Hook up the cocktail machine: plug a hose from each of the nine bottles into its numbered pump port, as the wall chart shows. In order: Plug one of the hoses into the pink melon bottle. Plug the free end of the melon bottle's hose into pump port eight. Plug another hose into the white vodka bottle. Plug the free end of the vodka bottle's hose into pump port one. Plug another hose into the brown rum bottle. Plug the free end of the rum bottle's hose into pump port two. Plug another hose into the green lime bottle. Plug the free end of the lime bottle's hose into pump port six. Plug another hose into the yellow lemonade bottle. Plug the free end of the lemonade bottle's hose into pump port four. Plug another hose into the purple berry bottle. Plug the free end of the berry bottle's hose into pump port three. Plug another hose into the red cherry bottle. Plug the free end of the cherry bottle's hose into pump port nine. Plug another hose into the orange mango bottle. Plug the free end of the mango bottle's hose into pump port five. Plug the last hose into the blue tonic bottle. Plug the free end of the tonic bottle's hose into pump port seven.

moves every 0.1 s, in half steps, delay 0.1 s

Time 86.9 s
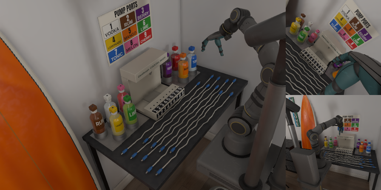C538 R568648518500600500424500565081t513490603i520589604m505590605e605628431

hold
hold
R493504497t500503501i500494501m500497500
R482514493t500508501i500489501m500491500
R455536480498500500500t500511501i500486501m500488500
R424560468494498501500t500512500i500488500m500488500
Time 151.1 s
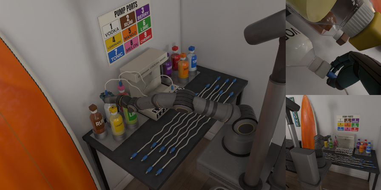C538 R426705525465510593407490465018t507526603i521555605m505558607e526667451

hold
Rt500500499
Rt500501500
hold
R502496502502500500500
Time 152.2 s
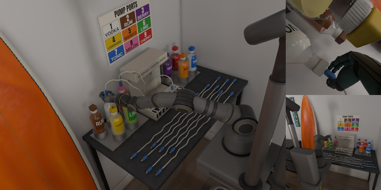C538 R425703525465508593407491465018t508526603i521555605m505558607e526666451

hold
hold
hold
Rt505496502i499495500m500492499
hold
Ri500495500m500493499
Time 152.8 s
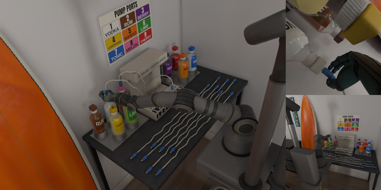C538 R425702525465508593407492465017t510524604i520553605m505554606e526666450

Ri500495500m500494499
Ri500495500m500494500
Ri500494500m500495500
Rt501505499i500498499m500499499
Rt501512497i499497498m500498497
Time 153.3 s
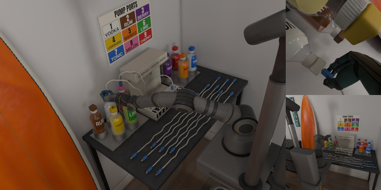C538 R425702525465508593407492465012t512521605i520546606m505546606e526666450

Rt502517495i498495497m499496496
Rt501514496m499494497
Rt501513496i498492497m500493497
Ri498491496
Rt501513496
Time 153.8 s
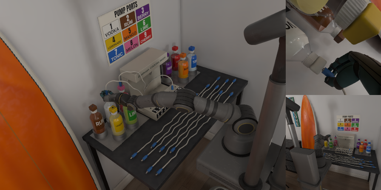C538 R425702525465508593407492465009t513526604i520548605m505546604e526666450

Rt501515495i498490496m499493496
Rt502518494m499492496
Ri498489496
hold
R502502502498500502500
R501508504497500507500
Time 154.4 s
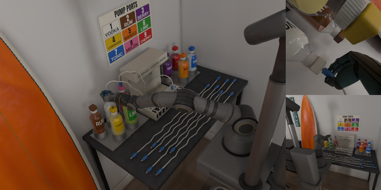C538 R425702525465508593407492465008t513526604i519547605m506546604e526666450

R501516504495500513500
R499524506493500518500
R501530504492500522500
R501536506490500522500
R500524502492500520500t503513496i499491497m499493498
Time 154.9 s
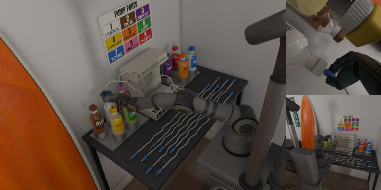C538 R425705526464508593408483466000t512534602i518542603m505542602e525670452

R502514502t503511496i500495498
Rt503512496i500494498m499495498
Rt503513495i499493498m499494497
hold
hold
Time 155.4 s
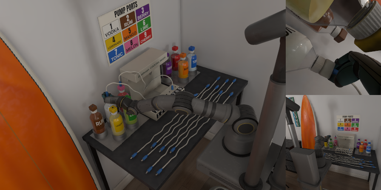C538 R425706526463507593409474466000t512535602i519542604m504540603e525671453

Rt503514495
Rt503514494
R500508500
R500502502500500500500
R501498504t502508497i499496498m501497499
Rt500501500i500499500m500499500
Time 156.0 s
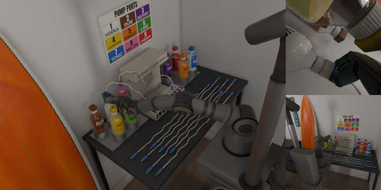C538 R425706526463507593409474466000t512535602i519542605m504539603e525671453

Rt500499500i500501500m500501500
Rt500499500i500502500m499501499
Rt500499500i500502500m500502500
Rt500498500i500503500m499503500
Rt500491500i500512500m500511501
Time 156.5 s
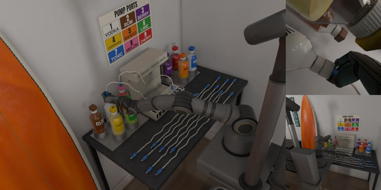C538 R425706526464507593409474466000t512532603i519544605m504541603e525671453

R502498500t500490501i501516500m500514502
Rt501491501i500514500m501513502
Ri500505500m502510501
Rm502504500
Ri500498501m501501500
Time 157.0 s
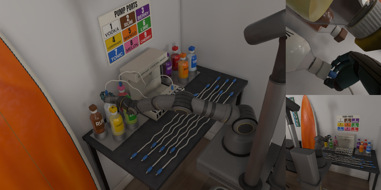C538 R425705526463507593409474466025t512521604i520559605m505559605e525671453

Rm500499500
R502496500501500496500m500499500
R502492500502500491500
R502486498505500485500
R501482496507500482500
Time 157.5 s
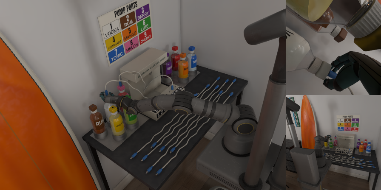C538 R425705526464507593409477466025t513521604i520558606m505558605e525669452

R501478496508500480500
R503478495506500480500
R503482495505500483500
R504486497504500487500
hold
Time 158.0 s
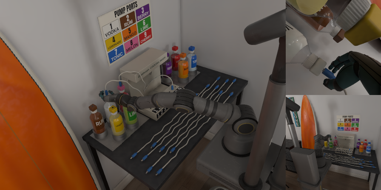C538 R426702525464508593407490465025t513521604i520558606m505558605e526666450

hold
hold
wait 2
R500500502
R498500502t500502500i500496499m500497500
Rt500504500i500493499m500495500
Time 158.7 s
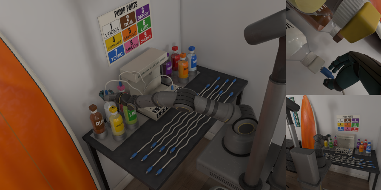C538 R426701525465508593407492465022t513522604i520556605m505557605e526665450

Ri500494500m500495500
Rt500504500i500496500m500495500
Rt500503500i500496500m500495500
Rt500503500i500495500m500495500
Rt500498500i500495500m500495500
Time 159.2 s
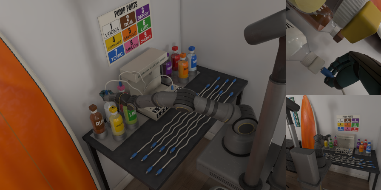C538 R425701525465508593407492465012t513525604i520550606m505549605e526666450

Ri500500499m500495500
Ri500501499m500495500
Rt500502500i500497500m500500499
Rt501509498i499494499m500497498
Rt501513497i499492498m500496497
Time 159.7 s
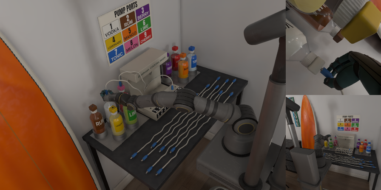C538 R425701525465508593407492465010t513524604i520548606m505546605e526666450

Rt501514496i498492497m500494497
Ri498492497m499494497
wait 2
R500506502499500504500
R500512502496500509500
R501520504495500515500t502514496i499491497m500494497
R501526504492500520500t502515496m500493497
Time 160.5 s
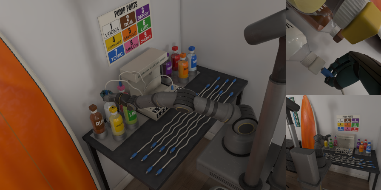C538 R425701525464507593407489465008t512526604i520548606m505545605e526667451

R503532505490500522500t503517494i498490496m500492496
R503536505490500520500t504519493i497489495m500491495
Rt505519493i497488495m499490495
hold
Rt506518494
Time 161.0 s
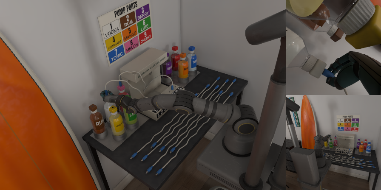C538 R425703525463506593410475465007t508528603i519548606m504548606e525670452

hold
R501526504
hold
hold
R499526504
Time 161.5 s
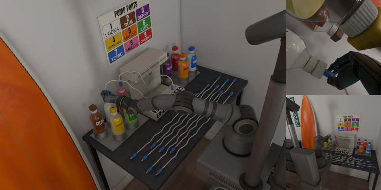C538 R425703525463506593410474466007t507529603i519548606m503549606e525670452

R498528502
R496528503
R496528503
R496528503
R496528503
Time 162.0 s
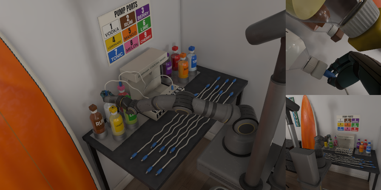C538 R425703525463506593410474466007t506529603i519548606m503549607e525671452

hold
hold
hold
hold
hold
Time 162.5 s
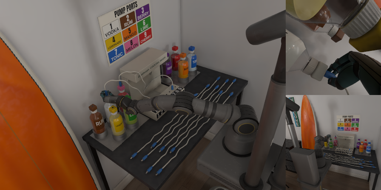C538 R425703525463506593410474466007t505528603i519547605m503549607e525671452

hold
hold
hold
hold
hold
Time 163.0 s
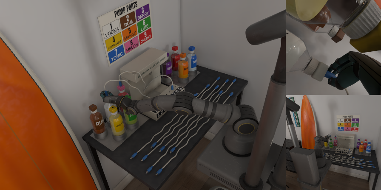C538 R425704525463506593410474466007t505528603i519547605m503549607e525671452

hold
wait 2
R498524502
R500524502
hold
R502524502
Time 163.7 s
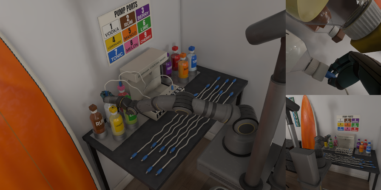C538 R425704525463506593410474466007t505528603i519547605m503549607e525671452

R500524502
hold
hold
hold
hold
R500514502500500490500
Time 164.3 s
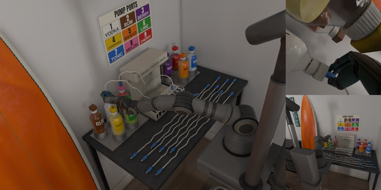C538 R425704525463506593410474466007t505528603i519547605m503549607e525671452

R500506502502500481500
R500500502505500474500
R500494502507500472500
R500494502506500478500
R500492502t505514496i499491497m501491496
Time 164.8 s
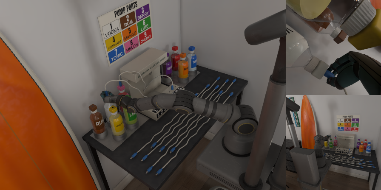C538 R425704525464508593407487465007t508527604i519547606m503547606e526668451

R500494502503500493500t500505499i500497499m500498499
Rt498500500i499500500m500501500
Rt498499499i499501499m499502500
Rt499499499i499501499m499502500
Rt499498500i500502500m499503500
